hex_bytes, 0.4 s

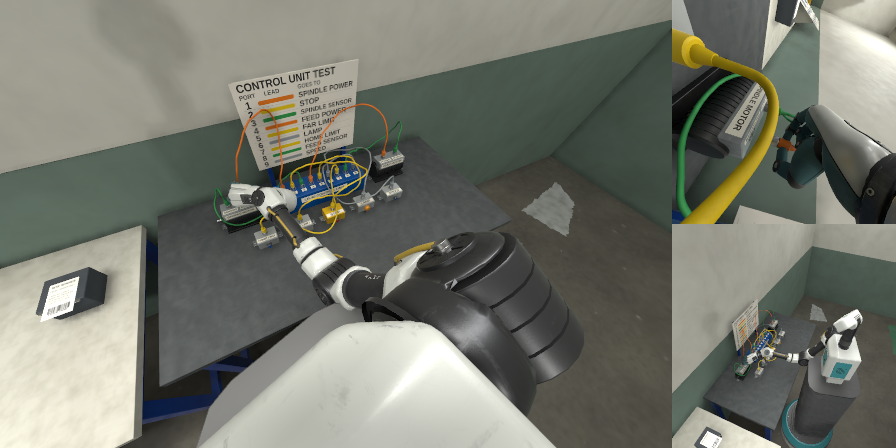R -338 580 551, -43 34 84, -90 -9 -43, 3, tips 19 34 106, 19 59 107, 6 46 62, -10 43 56, -22 42 51. Base. Head -39 55. Camera 730, 0 82 57, 100 0 0

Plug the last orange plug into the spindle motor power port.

8337F8818800800800FFF800800800800800800800800800800800800800800800800800800800800
